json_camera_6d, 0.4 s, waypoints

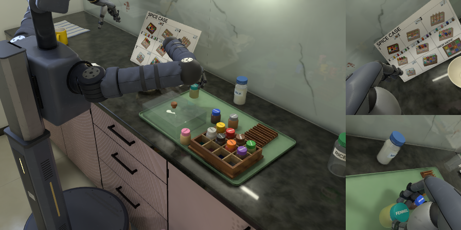R 98 -136 1647, 0 82 57, 99 8 -12, 28, tips 15 24 124, 24 67 126, 6 68 126, -10 41 58, -21 41 52. L -302 -438 1733, 0 82 57, -64 44 -63, 96, tips 15 12 123, 21 -106 124, 4 -106 125, -13 -107 122, -28 -104 102. Base. Camera 960, 0 -82 -57
{"right": {"position": [0.098, -0.136, 1.647], "rotation": [0.143, -0.560, 0.816, 0.990, 0.084, -0.116], "gripper": 0.028, "thumb": [0.015, 0.024, 0.124], "index": [0.024, 0.067, 0.126], "middle": [0.006, 0.068, 0.126], "ring": [-0.010, 0.041, 0.058], "little": [-0.021, 0.041, 0.052]}, "left": {"position": [-0.302, -0.438, 1.733], "rotation": [0.772, 0.360, -0.523, -0.635, 0.440, -0.635], "gripper": 0.096, "thumb": [0.015, 0.012, 0.123], "index": [0.021, -0.106, 0.124], "middle": [0.004, -0.106, 0.125], "ring": [-0.013, -0.107, 0.122], "little": [-0.028, -0.104, 0.102]}, "base": [0.000, 0.000, 0.000]}

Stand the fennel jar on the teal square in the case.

{"right": {"position": [0.104, -0.110, 1.572], "rotation": [0.127, -0.560, 0.819, 0.992, 0.074, -0.103], "gripper": 0.013, "thumb": [0.017, 0.041, 0.120], "index": [0.023, 0.060, 0.124], "middle": [0.006, 0.059, 0.123], "ring": [-0.010, 0.042, 0.056], "little": [-0.021, 0.041, 0.052]}, "left": {"position": [-0.301, -0.437, 1.732], "rotation": [0.772, 0.361, -0.523, -0.635, 0.440, -0.635], "gripper": 0.096, "thumb": [0.015, 0.012, 0.123], "index": [0.021, -0.106, 0.124], "middle": [0.004, -0.106, 0.125], "ring": [-0.013, -0.107, 0.122], "little": [-0.028, -0.104, 0.102]}, "base": [0.000, 0.000, 0.000]}
